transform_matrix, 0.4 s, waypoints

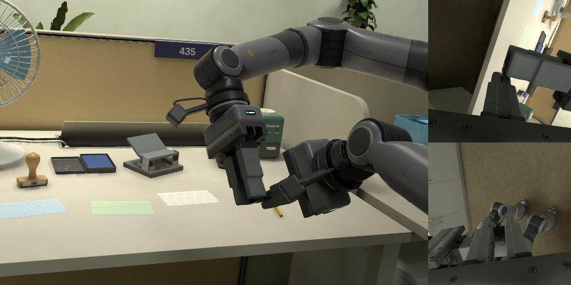R 443 -267 181, -8 64 -76, 20 -74 -64, 20. L 405 -266 171, 23 -75 -62, 16 -60 79, 1. Camera 790 418 466, -37 -89 -27, -93 35 10
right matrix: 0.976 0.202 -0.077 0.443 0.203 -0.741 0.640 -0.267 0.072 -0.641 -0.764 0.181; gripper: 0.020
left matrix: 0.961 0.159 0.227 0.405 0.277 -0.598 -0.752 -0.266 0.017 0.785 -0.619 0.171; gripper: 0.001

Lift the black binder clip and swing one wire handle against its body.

right matrix: 0.978 0.196 -0.070 0.443 0.194 -0.737 0.648 -0.268 0.076 -0.647 -0.759 0.181; gripper: 0.035
left matrix: 0.960 0.164 0.228 0.405 0.281 -0.594 -0.754 -0.265 0.012 0.788 -0.616 0.171; gripper: 0.000
